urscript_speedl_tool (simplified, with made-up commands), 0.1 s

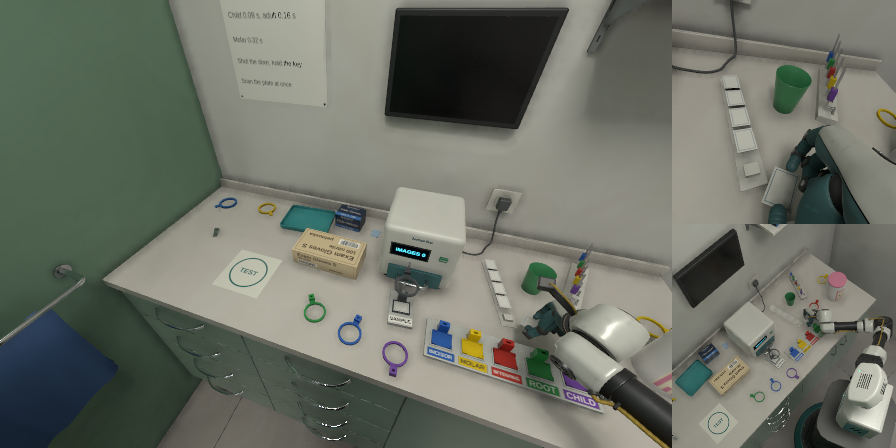R 470 606 348, -26 94 21, 77 7 64, 22, tips 17 21 107, 17 72 108, 6 44 67, -10 41 59, -21 40 54. Base. Camera 669, 0 64 77, 100 0 0

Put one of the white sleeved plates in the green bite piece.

speedl(in_tool([-0.108, -0.088, -0.051, -0.59, 0.08, 0.91]), a=5)
rq_move(237)
set_thumb([0.000, 0.000, 0.000])
set_index([0.000, 0.000, 0.000])
set_middle([0.000, 0.000, 0.000])
set_ring([0.000, 0.000, 0.000])
set_little([0.000, 0.000, 0.000])
set_base([0.000, 0.000, 0.00])
